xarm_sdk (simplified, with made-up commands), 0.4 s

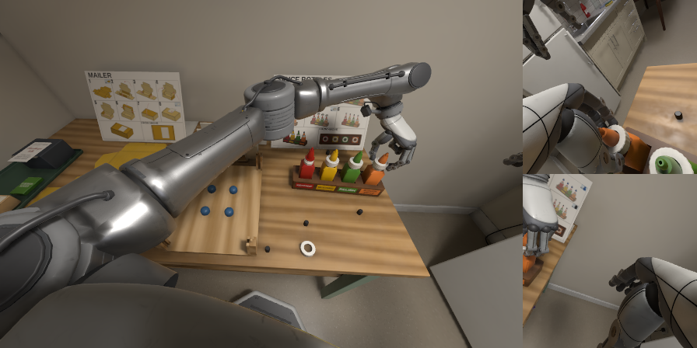R 538 -440 247, 0 0 -100, 100 0 0, 104, tips 9 -10 133, 25 112 135, 6 113 135, -11 113 131. L 641 -214 134, -3 2 -100, 41 91 1, 38, tips 14 -22 134, 26 -76 135, 7 -75 136, -12 -47 60. Base. Camera 129 21 533, 62 22 -75, 33 -94 0
right.set_servo_cartesian([538.5, -440.2, 246.6, -179.9, 0.0, 90.0])
right.set_gripper_position(850)
right.move_thumb(8.8, -10.0, 133.1)
right.move_index(24.9, 112.2, 134.9)
right.move_middle(6.5, 112.7, 135.3)
right.move_ring(-11.4, 113.1, 131.3)
left.set_servo_cartesian([640.6, -214.2, 134.2, 179.4, -1.9, 156.0])
left.set_gripper_position(309)
left.move_thumb(13.8, -21.5, 133.8)
left.move_index(26.3, -76.1, 135.4)
left.move_middle(6.8, -74.8, 135.5)
left.move_ring(-11.5, -46.8, 60.3)
base.move(0.0, 0.0, 0.0)

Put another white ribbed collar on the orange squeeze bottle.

right.set_servo_cartesian([538.5, -438.9, 247.1, -179.9, 0.0, 90.0])
right.move_middle(6.5, 112.7, 135.4)
left.set_servo_cartesian([640.9, -211.3, 134.7, 179.6, -1.2, 194.4])
left.set_gripper_position(359)
left.move_thumb(13.8, -19.2, 133.8)
left.move_index(26.3, -79.1, 135.4)
left.move_middle(6.8, -78.8, 135.5)
left.move_ring(-11.5, -46.9, 60.3)
base.move(0.1, -0.1, 0.0)
